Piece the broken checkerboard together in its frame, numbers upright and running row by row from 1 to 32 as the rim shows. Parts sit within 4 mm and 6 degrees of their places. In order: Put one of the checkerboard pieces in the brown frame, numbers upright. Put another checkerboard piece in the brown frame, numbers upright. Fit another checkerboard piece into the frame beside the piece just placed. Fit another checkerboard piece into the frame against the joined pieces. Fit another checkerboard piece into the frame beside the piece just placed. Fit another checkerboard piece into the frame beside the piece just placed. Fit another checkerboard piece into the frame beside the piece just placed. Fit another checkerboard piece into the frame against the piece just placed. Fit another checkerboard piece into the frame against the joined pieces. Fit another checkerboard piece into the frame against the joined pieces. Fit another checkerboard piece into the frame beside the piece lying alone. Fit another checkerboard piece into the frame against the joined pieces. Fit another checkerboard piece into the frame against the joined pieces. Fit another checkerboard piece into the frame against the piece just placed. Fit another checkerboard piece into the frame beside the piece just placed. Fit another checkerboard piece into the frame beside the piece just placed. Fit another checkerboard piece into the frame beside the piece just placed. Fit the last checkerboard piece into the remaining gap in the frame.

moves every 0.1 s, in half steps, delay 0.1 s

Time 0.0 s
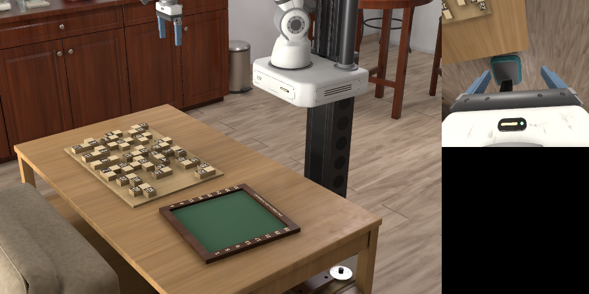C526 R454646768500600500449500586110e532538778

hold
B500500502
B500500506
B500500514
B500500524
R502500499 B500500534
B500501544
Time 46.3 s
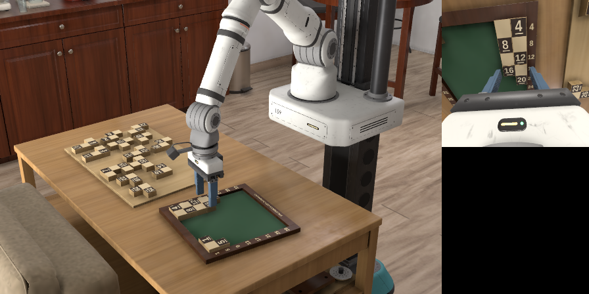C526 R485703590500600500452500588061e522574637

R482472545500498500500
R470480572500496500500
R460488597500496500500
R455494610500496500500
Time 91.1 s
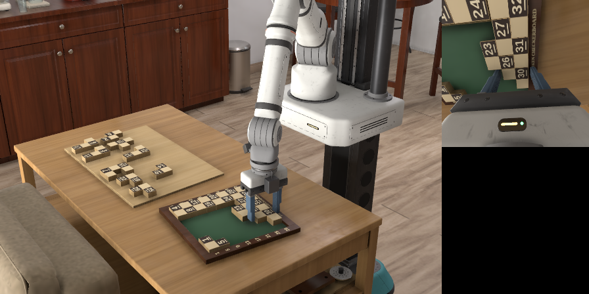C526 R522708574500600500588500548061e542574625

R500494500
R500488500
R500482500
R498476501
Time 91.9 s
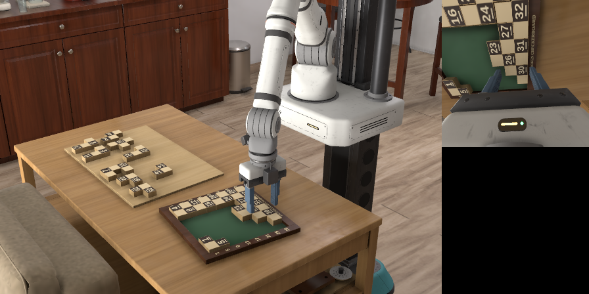C526 R521701575500600500587500550061e543570629

R405488552500450500500
R393494560500442500500
R388500563500438500500
R387500564500438500500
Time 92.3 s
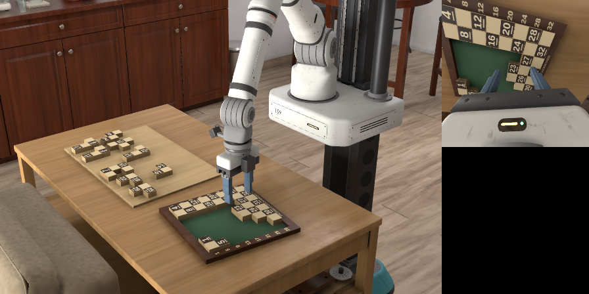C526 R504698584500600500566500575064e533568635

R387500564501438502500
R387498564501438502500
R387500564501438502500
R387500564500438500500
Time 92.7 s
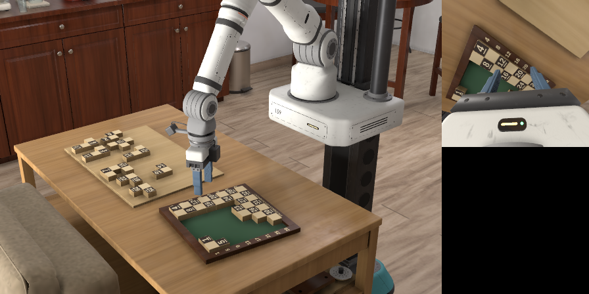C526 R481698597500600500529500596064e521569643

R387500564500436500500
R385502562498436501500
R387506564498438501500
R388510563501440502500
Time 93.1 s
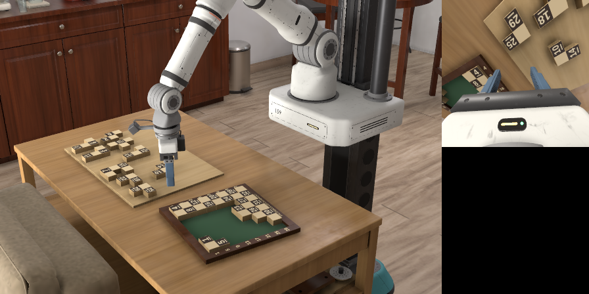C526 R458699610500600500485500599064e509573651

R398512556501444502500
R414512548501452502500
R442510533500466500500
R467508519500482500500
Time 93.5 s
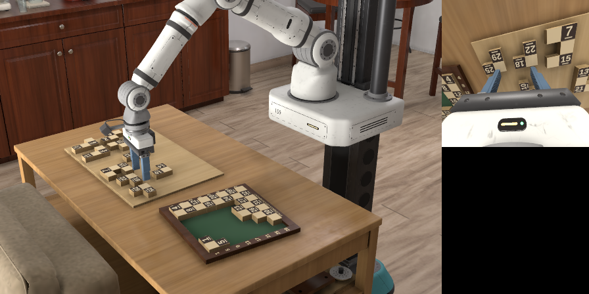C526 R438701622500600500449500586064e498581657

R487504506501492502500
hold
hold
hold
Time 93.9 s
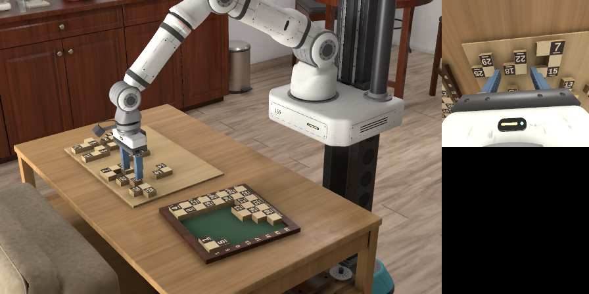C526 R433702625500600500442500581064e495584659

hold
R501508502
R501516502
R501522502
R499520498
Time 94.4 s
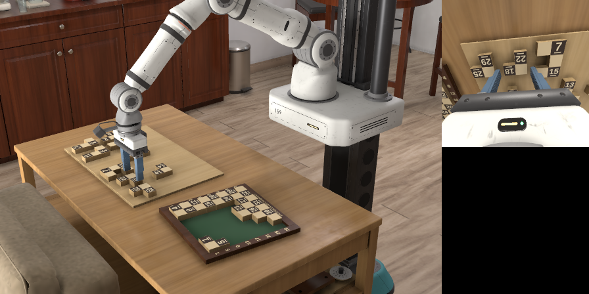C526 R433704625500600501442500581064e495584658

R500514500
R500506500500500500481
hold
R500500500
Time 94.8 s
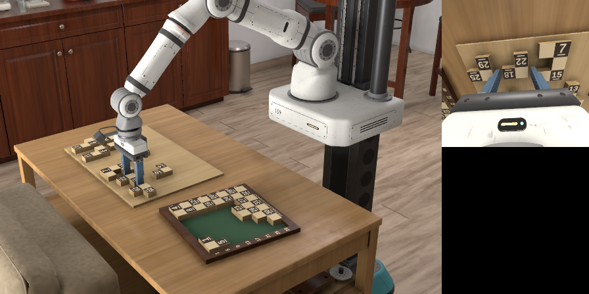C526 R433707625500600501442500581064e494586658

hold
hold
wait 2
R500494500
R500486500
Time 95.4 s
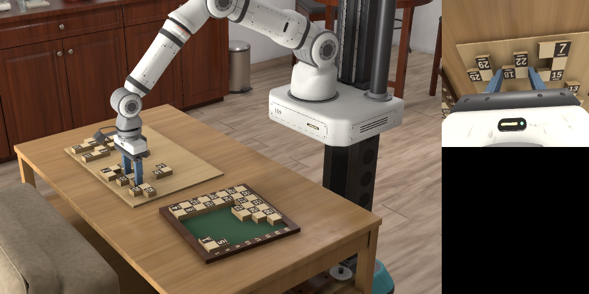C526 R433707625500600500442500581054e494586658

R500474500
R502466499
R505464497498494501500
R512470492500486500500
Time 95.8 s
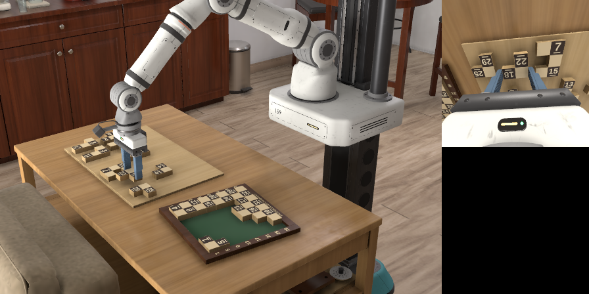C526 R433701624500600500442500581054e495584659

R526476481500470500500
R539482468500452500500
R554490458500436500500
R562494453500426500500
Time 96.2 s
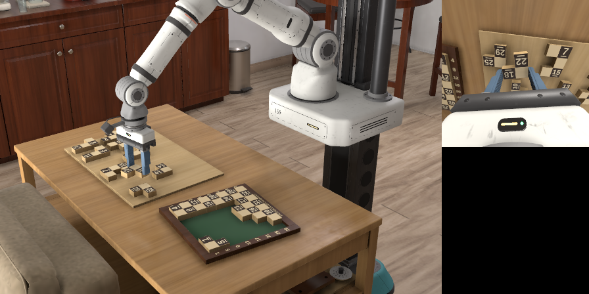C526 R439697620500600500423500564054e499579657

R567498449499422498500
R567498449499420498500
R567498449500420500500
R567500449500420500500
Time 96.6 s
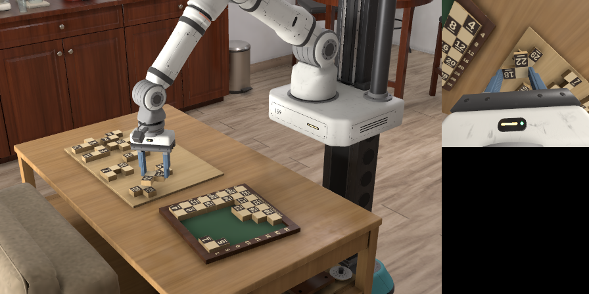C526 R452697610500600500401500514054e506575652

R568500447500422500500
R566500448499422498500
R566498448499420498500
R567498449499420498500
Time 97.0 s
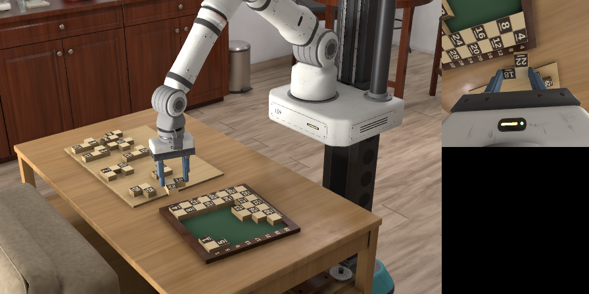C526 R466697599500600500408500460054e513573646

R567500449500420500500
R567500449500422500500
R566500448500422500500
R566500448499420498500
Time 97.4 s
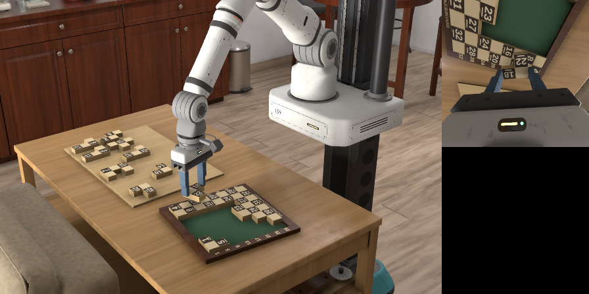C526 R479697588500600501443500418054e520573640

R567500449499420498500
R566502450497420499500
R567508449498422501500
R566514450500422500500
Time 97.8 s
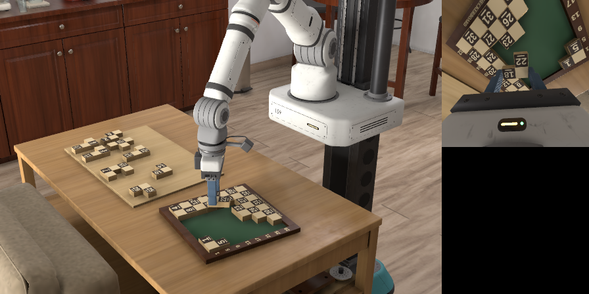C526 R492697578500600500496500400054e527573634

R561518454500430500500
R549518461499440498500
R533516474499458498500
R519512485499476498500
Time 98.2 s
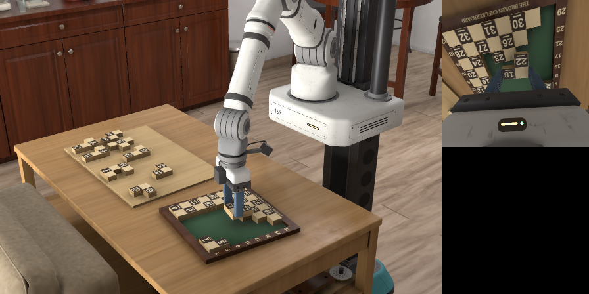C526 R504701569500600500541500409054e534576628

R508506495
R503502498500498500500
hold
R500500500
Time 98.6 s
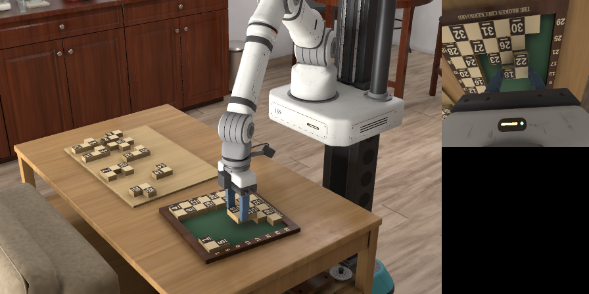C526 R505702568500600500547500412054e535577626

hold
hold
R501502502
R501504502
R501506502
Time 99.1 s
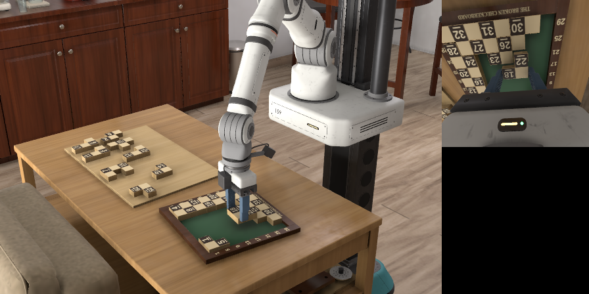C526 R505702568500600500547500412054e535578626

R500506500
R500510500
R501512502
R502512503
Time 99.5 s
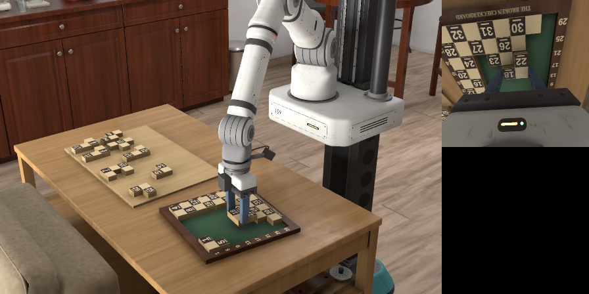C526 R505704568500600500547500412054e534578626

R502510503
R501510502
R501510502
R500508500
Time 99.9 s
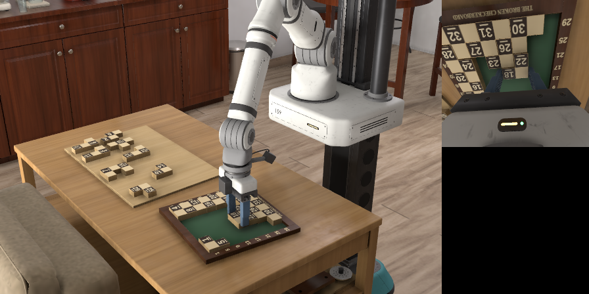C526 R506707568500600500547500412054e534580625

hold
R500502500
R500502500500498500510
R500502500498498501507
hold
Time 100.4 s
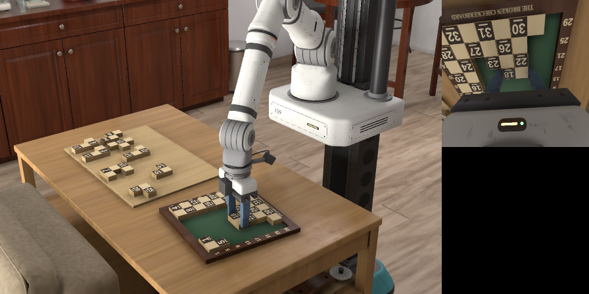C526 R506707568500600500547500412054e534580625

R500502500500500500500
R500498500
R500492500
R500484500
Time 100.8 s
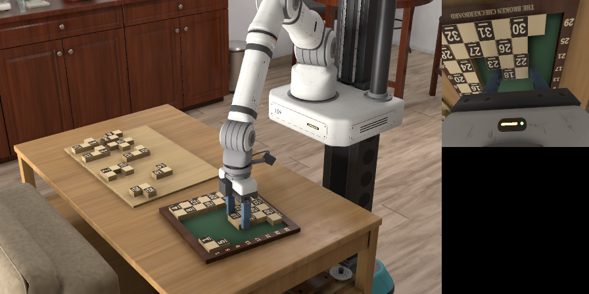C526 R506707568500600500548500412061e534580625

R500478500
R496472505500504500500
R492468513500508500500
R477470531500520500503
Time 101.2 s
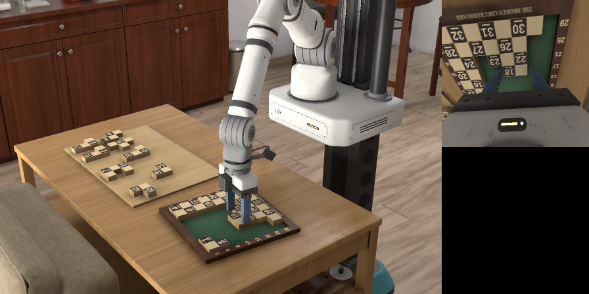C526 R505703569500600500547500412061e534578626

R459476555500536500500
R440486580500552500500
R424492597500564500500
R418496605503570501500
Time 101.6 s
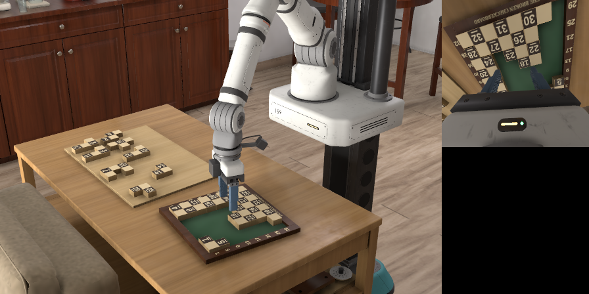C526 R498699579500600500526500403064e531572633

R416498609503572501500
R416500609501572502500
R416500609500574500500
R417500611500574500500
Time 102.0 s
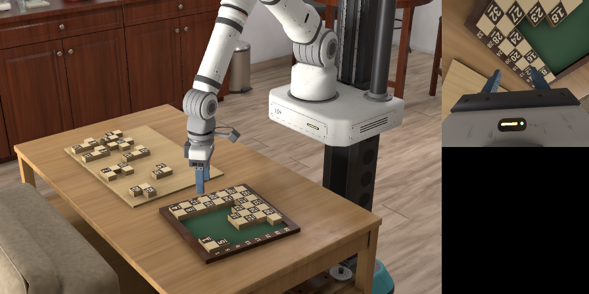C526 R481698600500600500476500403064e521568644

R416500609500572500500
R416498609501572502500
R416498609503572501500
R416500609503572501500
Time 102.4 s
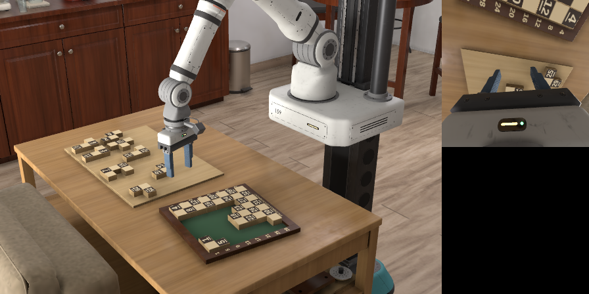C526 R465698622500600499432500427064e511567657

R416500609500572500500
R415500608500572500500
R416500609501572502500
R416500609503572501500
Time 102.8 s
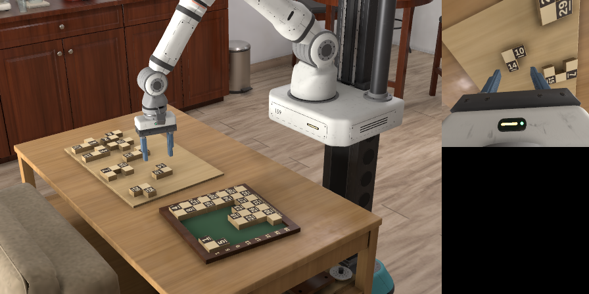C526 R448698645500600499405500470064e502568669

R416500609503572501500
R416500609500572500500
R416502609500572500500
R416502609501574502500
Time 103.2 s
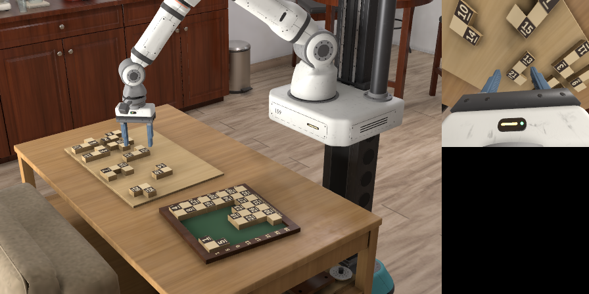C526 R431698667500600500402500520064e494573682

R416508609501574502500
R420512602501568502500
R430514591500560500500
R446512568500546500500
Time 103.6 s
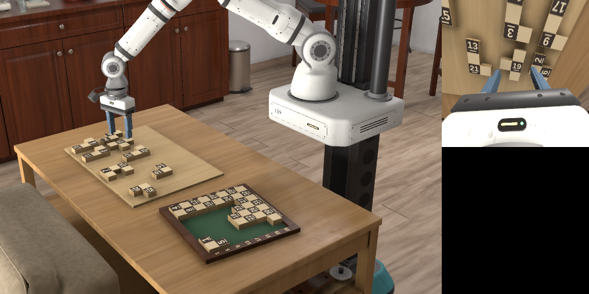C526 R414700689500600500424500565064e486582694

R466508543500530500500
R483506521501514502500
R495502508
hold
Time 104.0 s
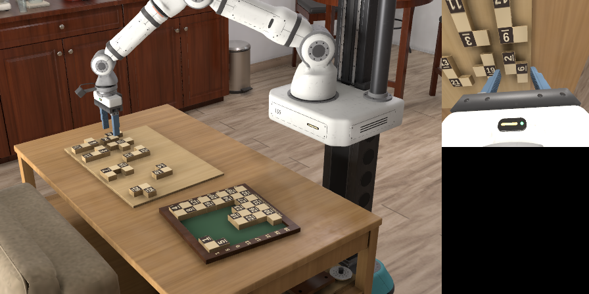C526 R406702699500600500442501581064e482589700

hold
hold
R500508500
R500518500
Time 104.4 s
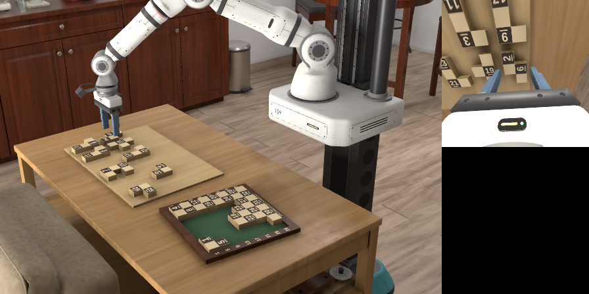C526 R406702699500600500442500581064e482589700

R500524500
R499520498
R500512500
R500506500500500500481
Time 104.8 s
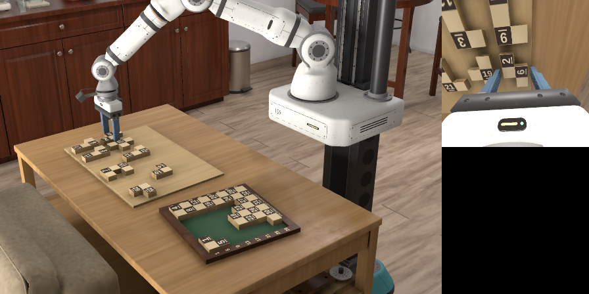C526 R406706699500600500442500581064e481591700

hold
hold
R500500500
hold
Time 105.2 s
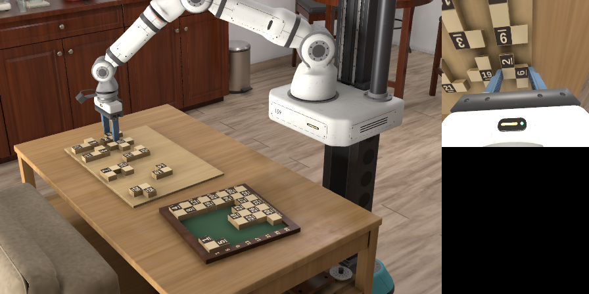C526 R406707699500600500442500581055e480592700

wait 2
R500494500
R500486500
R500474500
R502466499
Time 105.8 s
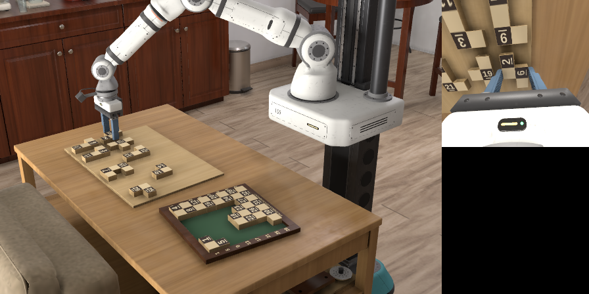C526 R406705699500600500442500581055e481591700

R505464492500502500500
R511468481500506500500
R527476454500516500500
R542482425500526500500
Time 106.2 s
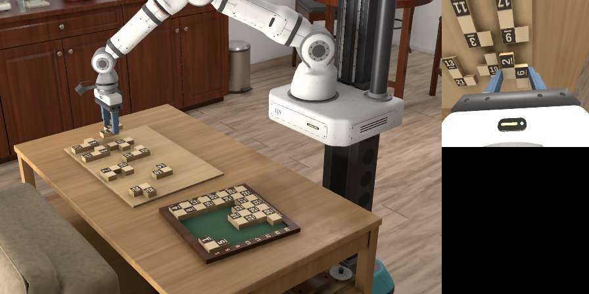C526 R408698696500600500444500583055e483586699

R556490399500534500500
R562494386499538498500
R568498380499540498500
R569498379499540498500
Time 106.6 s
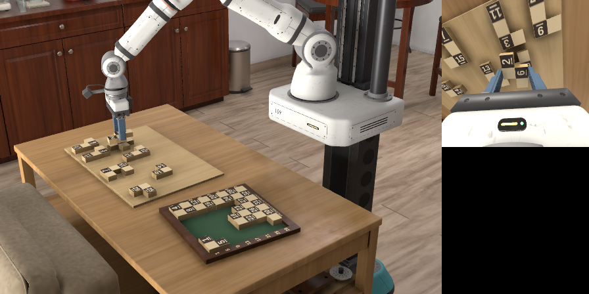C526 R419697676500600500466500594055e488579689

R569500379500540500500
R567498378500542500500
R567500378499542498500
R568498380499542498500
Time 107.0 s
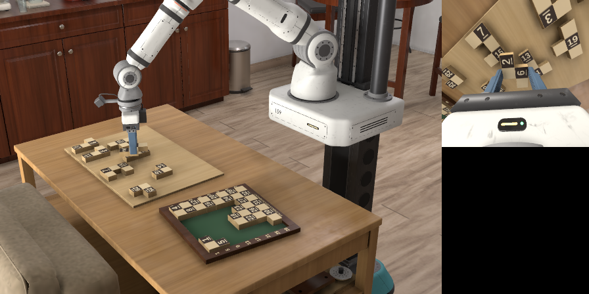C526 R432697651500600500494500600055e495574675

R568500380500540500500
R569500379500540500500
R568500377500542500500
R568500380499542498500
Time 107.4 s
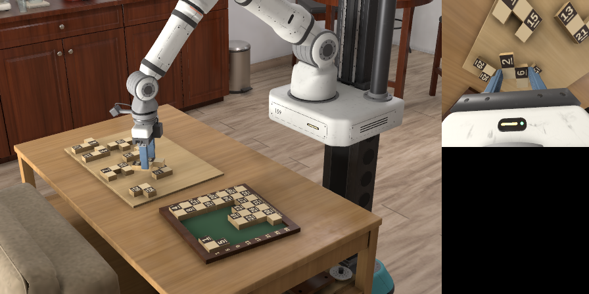C526 R446697627500600501522499598055e502573662

R568498380499542498500
R568500380498540501500
R568498380498540501500
R568500380500542500500
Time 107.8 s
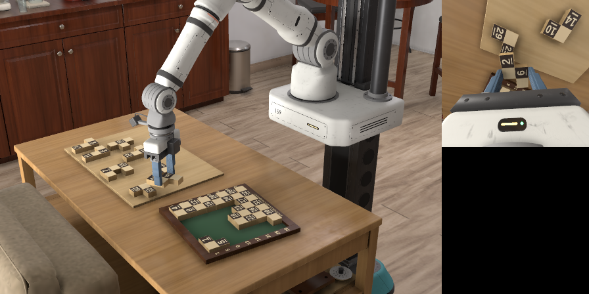C526 R459697602500600500549500587055e510574649

R567500378499542498500
R568504377499542498500
R568508377498540501500
R567514383498540501500
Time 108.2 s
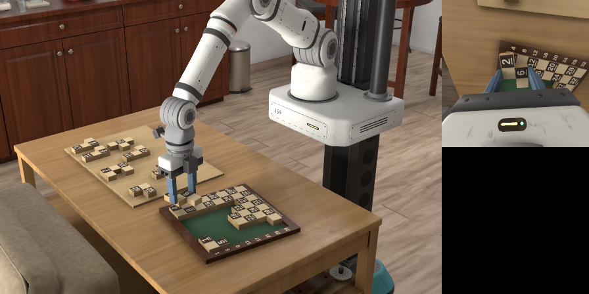C526 R473697578500600500572499569055e517580636

R560518394500536500500
R551520410499532498500
R535516437500522500500
R519512464498512501500
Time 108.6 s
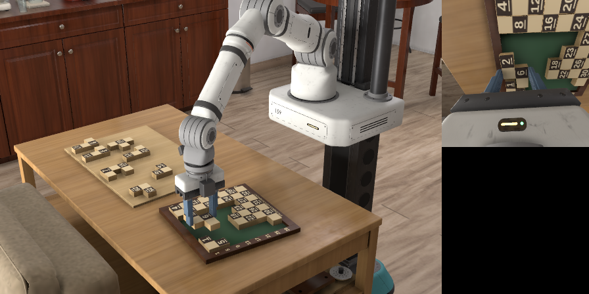C526 R484701557500600501586499550055e524590624

R507504486
hold
hold
hold
R500500500
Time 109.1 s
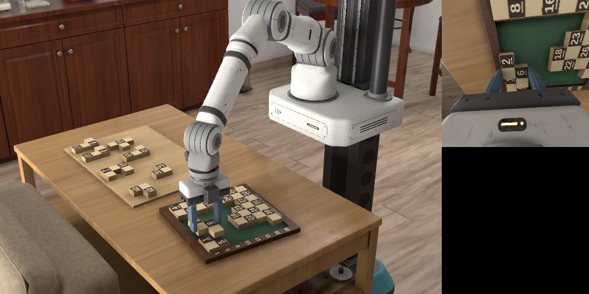C526 R486702554500600500588500548055e525593621

R500502500500502500500
R500504500
R500506500
R500508500
R500512500
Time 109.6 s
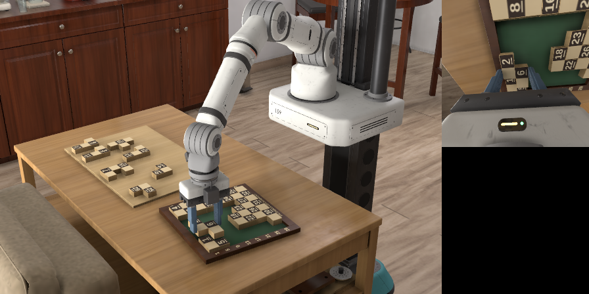C526 R486703554500600500588500547055e525594621

R499512498
R499512498
R499510498
R499510498
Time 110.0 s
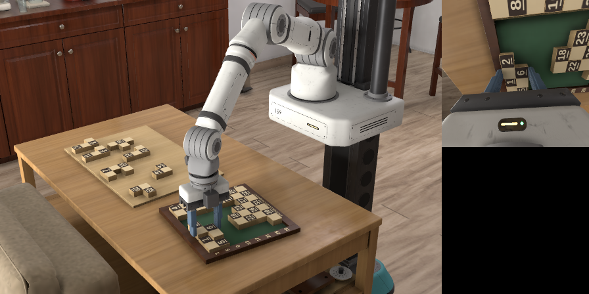C526 R485705554500600500588500547055e525596621

R499508498
R500506500
hold
R500502500501500502510
